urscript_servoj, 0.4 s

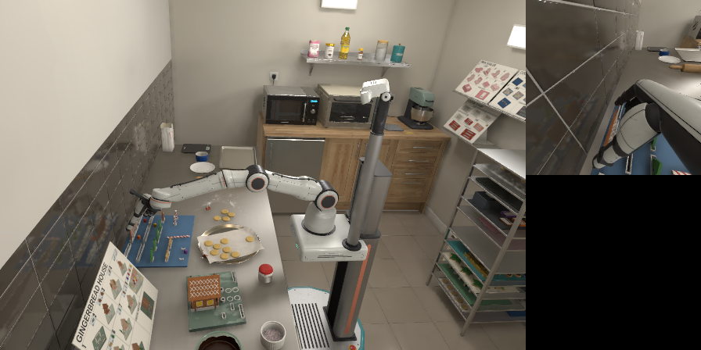R joints -7 66 40 -70 67 115, 967 -51 108, 59 -1 -81, -2 -100 0, 90, tips 21 -10 177, 21 141 179, 9 62 105, -14 57 94, -30 56 85. Torso joints 581. Base. Camera 558 1388 1100, -12 -88 -46, -99 11 6
servoj([-0.1144, 1.1435, 0.7017, -1.2263, 1.1615, 2.0099])
rq_move(86)
set_thumb([0.021, -0.010, 0.177])
set_index([0.021, 0.141, 0.179])
set_middle([0.009, 0.062, 0.105])
set_ring([-0.014, 0.057, 0.094])
set_little([-0.030, 0.056, 0.085])
set_torso([0.581])
set_base([0.000, 0.000, 0.0000])

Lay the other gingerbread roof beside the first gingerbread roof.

servoj([-0.1164, 1.1424, 0.7081, -1.2292, 1.1593, 2.0163])
set_thumb([0.021, -0.009, 0.177])
set_index([0.021, 0.143, 0.178])
set_base([0.000, 0.000, 0.0001])
